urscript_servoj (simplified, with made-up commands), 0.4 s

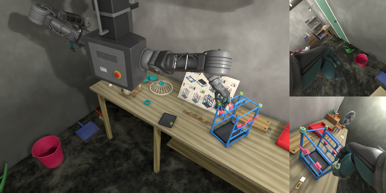R joints 34 116 -65 134 56 -79 136, 257 -569 296, 0 0 -100, -16 -99 0, 29, tips 15 24 124, 24 68 125, 6 69 125, -10 41 61. L joints 43 144 -54 140 108 -101 166, 113 522 453, -1 1 -100, 95 -30 -1, 26, tips 15 -26 124, 24 -68 126, 6 -67 125, -10 -40 66. Torso joints 515. Base. Camera -733 -682 1078, 64 44 -63, 55 -84 -3
right: servoj([0.5936, 2.0304, -1.1421, 2.3390, 0.9772, -1.3830, 2.3689])
right: rq_move(178)
right: set_thumb([0.015, 0.024, 0.124])
right: set_index([0.024, 0.068, 0.125])
right: set_middle([0.006, 0.069, 0.125])
right: set_ring([-0.010, 0.041, 0.061])
left: servoj([0.7426, 2.5209, -0.9417, 2.4477, 1.8828, -1.7603, 2.8925])
left: rq_move(185)
left: set_thumb([0.015, -0.026, 0.124])
left: set_index([0.024, -0.068, 0.126])
left: set_middle([0.006, -0.067, 0.125])
left: set_ring([-0.010, -0.040, 0.066])
set_torso([0.515])
set_base([0.000, 0.000, 0.0000])

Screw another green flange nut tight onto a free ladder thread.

right: servoj([0.5556, 2.3030, -1.3489, 2.4011, 0.5305, -0.6197, 1.8754])
right: set_thumb([0.015, 0.025, 0.124])
right: set_ring([-0.010, 0.041, 0.065])
left: rq_move(184)
left: set_thumb([0.015, -0.025, 0.124])
left: set_middle([0.006, -0.068, 0.125])
left: set_ring([-0.010, -0.041, 0.065])
set_base([0.000, 0.000, 0.0004])
